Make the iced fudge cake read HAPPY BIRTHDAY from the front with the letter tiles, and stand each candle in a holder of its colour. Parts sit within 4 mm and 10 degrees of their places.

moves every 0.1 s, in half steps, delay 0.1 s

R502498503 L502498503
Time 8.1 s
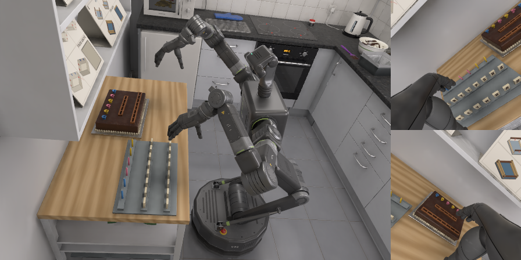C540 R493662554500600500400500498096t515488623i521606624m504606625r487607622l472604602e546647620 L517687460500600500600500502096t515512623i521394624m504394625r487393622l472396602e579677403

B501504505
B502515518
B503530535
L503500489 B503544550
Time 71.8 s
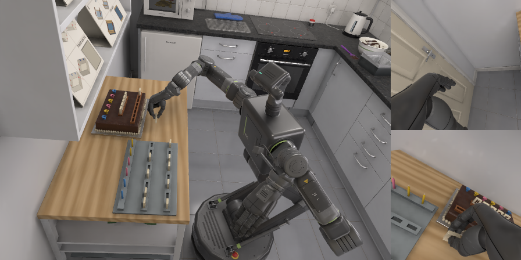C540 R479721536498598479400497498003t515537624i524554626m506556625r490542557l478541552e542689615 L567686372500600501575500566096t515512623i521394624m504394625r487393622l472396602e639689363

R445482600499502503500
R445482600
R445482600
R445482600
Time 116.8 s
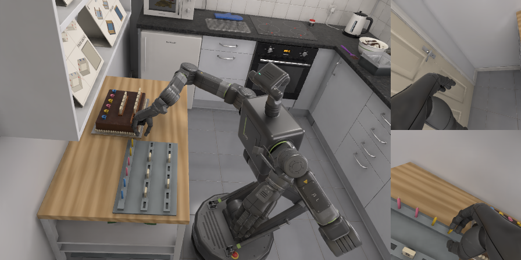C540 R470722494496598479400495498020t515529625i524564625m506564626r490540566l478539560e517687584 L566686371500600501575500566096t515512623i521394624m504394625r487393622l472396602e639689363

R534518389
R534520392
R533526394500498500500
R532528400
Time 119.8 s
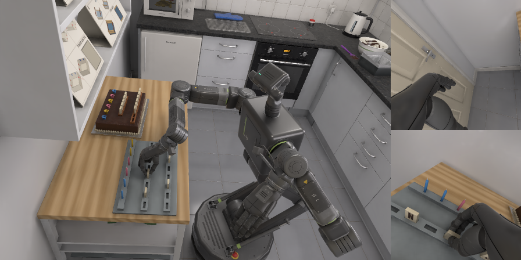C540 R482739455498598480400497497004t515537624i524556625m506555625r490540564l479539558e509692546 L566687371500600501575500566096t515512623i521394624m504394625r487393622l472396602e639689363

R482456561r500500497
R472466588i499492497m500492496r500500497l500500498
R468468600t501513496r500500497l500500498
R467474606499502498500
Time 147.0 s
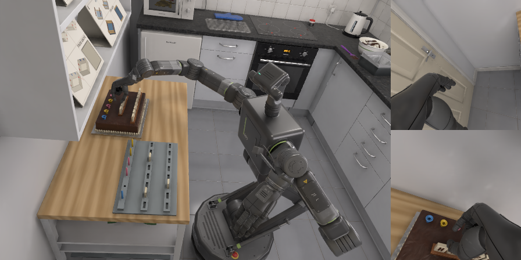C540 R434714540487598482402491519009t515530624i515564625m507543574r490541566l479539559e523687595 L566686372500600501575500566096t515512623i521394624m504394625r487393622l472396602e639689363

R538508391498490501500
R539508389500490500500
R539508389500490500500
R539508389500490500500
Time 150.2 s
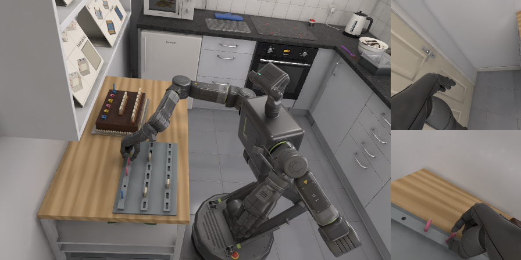C540 R459735468491597479401490497002t515534624i516559626m507543574r490541566l479539559e509692556 L566686371500600501575500566096t515512623i521394624m504394625r487393622l472396602e639689363

Rt500503501i500494500
Rt500501500i500497499
Rt501505498i501494497m500500499r500500499l500500499
Rt502510496i502491496m500500497r500500497l501500497
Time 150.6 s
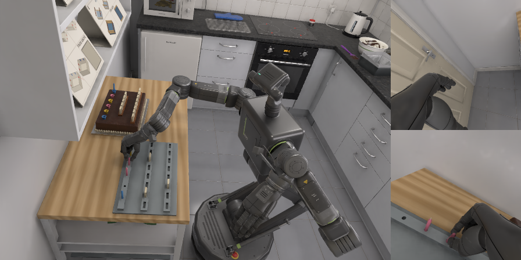C540 R459735468491597479401490497000t515534625i516555626m507543574r490541566l479539559e509692556 L566686371500600501575500566096t515512623i521394624m504394625r487393622l472396602e639689363

Rt502512496i502490496
Rt501511496i502490496m500500497r500500497l501501497
R501496502t501510497m500500497r500500497l501501497
R501490502m500500497
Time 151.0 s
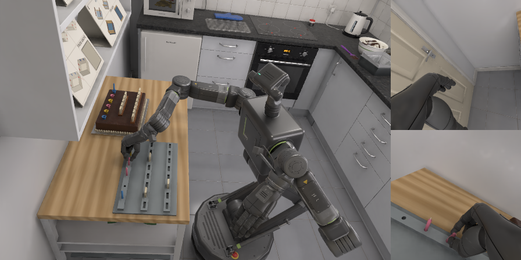C540 R459735468491597479401490497000t515536624i517554625m507544570r490541562l479539556e509692556 L566686371500600501575500566096t515512623i521394624m504394625r487393622l472396602e639689363

R501484502m500500497r500500497l500500498
R502480503
R500472504m500500497r500501497l500500498
R498456508
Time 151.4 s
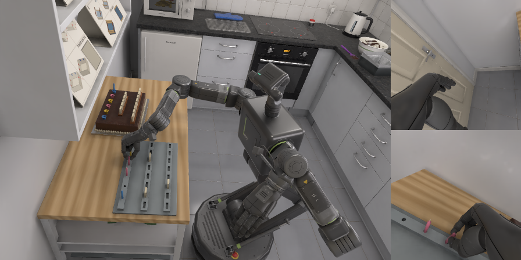C540 R459733468491597479401490497000t515536624i517554625m507544567r490541559l479540553e509691556 L566686371500600501575500566096t515512623i521394624m504394625r487393622l472396602e639689363

R492440521m500500497r500501498l500501499
R488432541500502500500
R478432563500504500500
R471434582500504500500m500501499r499501499l500501499
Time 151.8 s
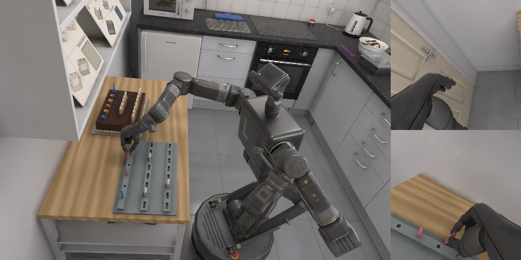C540 R457723471491597479401490497000t515536624i517554625m507544564r490542557l479540552e510686559 L566687371500600501575500566096t515512623i521394624m504394625r487393622l472396602e639689363

R466438592500506500500
R464444600
R463454603499506498500
R461466607497506499500
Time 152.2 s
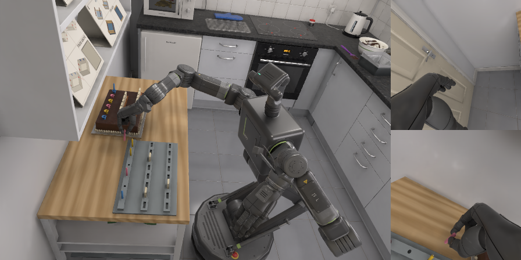C540 R450710491490597480400490501000t515536624i517554625m507545563r490542556l478541551e513681573 L566686371500600501575500566096t515512623i521394624m504394625r487393622l472396602e639689363

R461480607497506499500
R460494610500506500500
R460504610500506500500
R460508610500506500500
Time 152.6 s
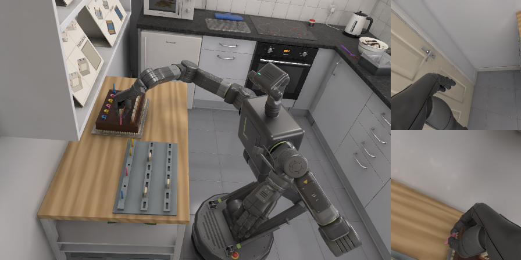C540 R442707509490597479401491505000t515536624i517554625m507545563r490542556l478541551e516682582 L566686371500600501575500566096t515512623i521394624m504394625r487393622l472396602e639689363

R460512610500506500500
R460512610500506500500
R460514610500506500500
R460512610500508500500
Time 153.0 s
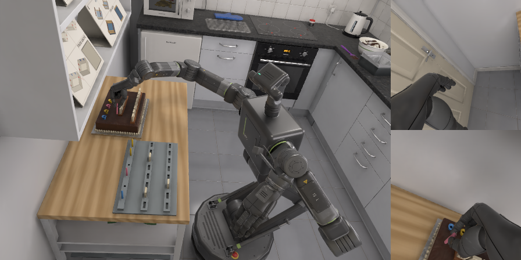C540 R434709531489597479401491509000t515536624i517554625m507545563r490542556l478541551e520685590 L566686372500600501575500566096t515512623i521394624m504394625r487393622l472396602e639689363

R460512610500508500500
R462512609500506500500
R461512607497506499500t502511497i501491497
R459510608498506501500
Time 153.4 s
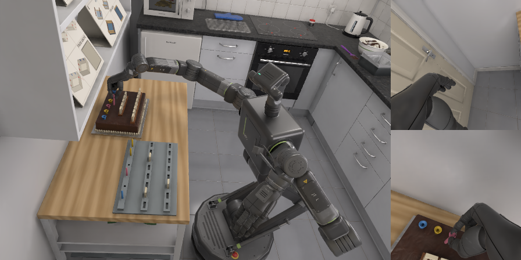C540 R424712556489597480401492513000t515536624i517554625m507545563r490542556l478541551e523688595 L566686372500600501575500566096t515512623i521394624m504394625r487393622l472396602e639689363

R465510595500506500500
R474508575
R485504547
R494500520501502502500
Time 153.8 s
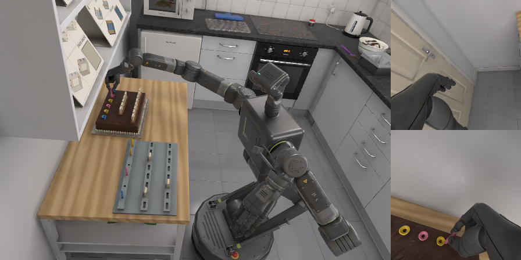C540 R418715572489597479402493516000t515537624i516555626m507545563r490542556l478541551e522689594 L566686372500600501575500566096t515512623i521394624m504394625r487393622l472396602e639689363

hold
hold
hold
hold
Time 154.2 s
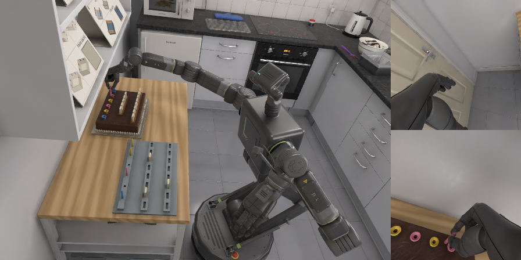C540 R417715574488597480402492517000t515537624i516555626m507545563r490542556l478541551e522689593 L566686372500600501575500566096t515512623i521394624m504394625r487393622l472396602e639689363

hold
R502496499
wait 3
R503498512498500497500
R503500524497500495500
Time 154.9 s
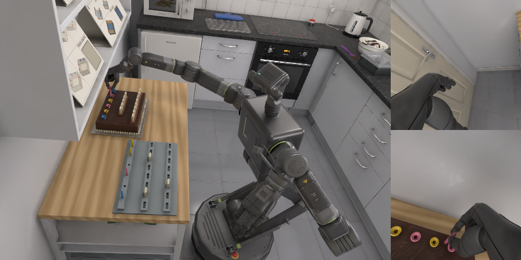C540 R417715575489597479402493517000t515537624i516555626m507545563r490542556l478541551e521688593 L566686372500600501575500566096t515512623i521394624m504394625r487393622l472396602e639689363

R502502529497500495500
R501506525498500497500
R502510515498500497500
R503514508
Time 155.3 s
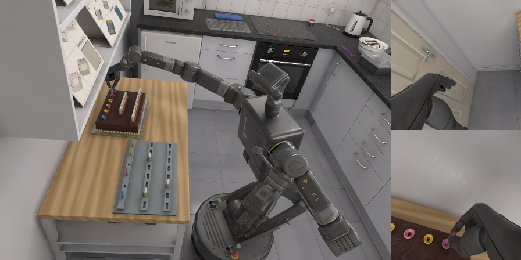C540 R417716579492597477402496517000t515537624i516555626m507545563r490542556l478541551e521688592 L566686372500600501575500566096t515512623i521394624m504394625r487393622l472396602e639689363

R501516502
R503514501
R503508501
hold
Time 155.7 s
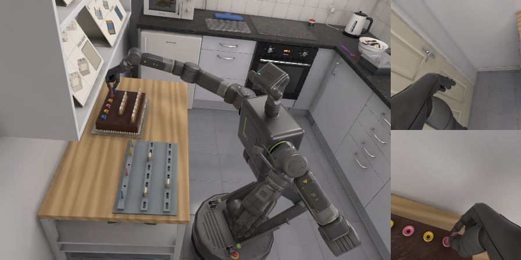C540 R417719580492597477402496517000t515537624i516555626m507545563r490542556l478541551e521690592 L566686372500600501575500566096t515512623i521394624m504394625r487393622l472396602e639689363

hold
hold
R502502499t501505498i501494498
R503506501t500501500i500499500
R503506501t500499500i500501500
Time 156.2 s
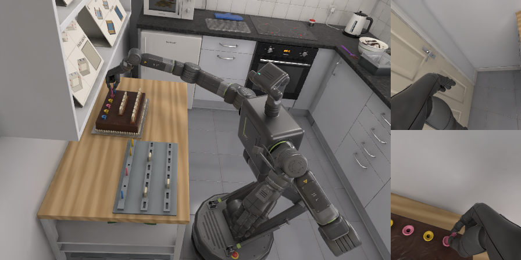C540 R417720580492597477402496517000t515536624i517555626m507545563r490542556l478541551e521690592 L566686372500600501575500566096t515512623i521394624m504394625r487393622l472396602e639689363

R501502502t500499500i500502500
Rt500498500i500502500
Rt500497500i499503500
Rt500494500i499507500m500500502r500499502l500500502
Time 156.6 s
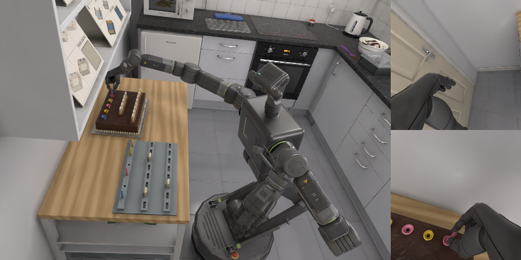C540 R417721580492597477402496518002t515534624i516557626m507545563r490542556l478541551e521691593 L566686372500600501575500566096t515512623i521394624m504394625r487393622l472396602e639689363

R503494501t500496500m500499507r500498506l500499503
R504474500m500500505l501498506
R506454494t500499500m500500503
R513444475501498502500m499500502r500500502l500500503
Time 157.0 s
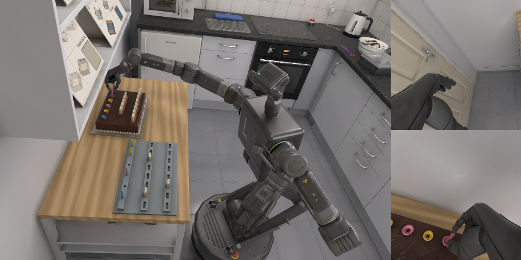C540 R417717579492597477402496517009t515530624i516564626m507544569r490540562l479539556e521689592 L566686372500600501575500566096t515512623i521394624m504394625r487393622l472396602e639689363

R524452455501496502500m499501503r500500502l500500502
R537474430501494502500m500500502e522490528
R547496412501494502500m500500502r500500502
R552510402501492502500m500500502r500500502l501500501
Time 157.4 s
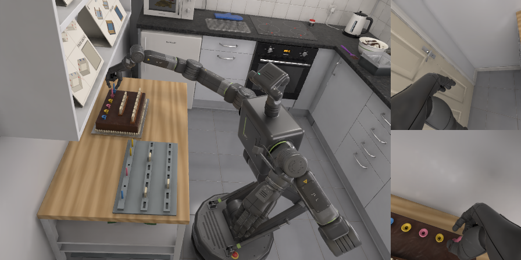C540 R423712567492597478401495514010t515529624i516564626m506544571r490540564l478539558e524687597 L566686372500600501575500566096t515512623i521394624m504394625r487393622l472396602e639689363

R553512396501492502500m500500502
R553514396501492502500m500500502
R554514393501492502500l500500501
R553514396499492503500
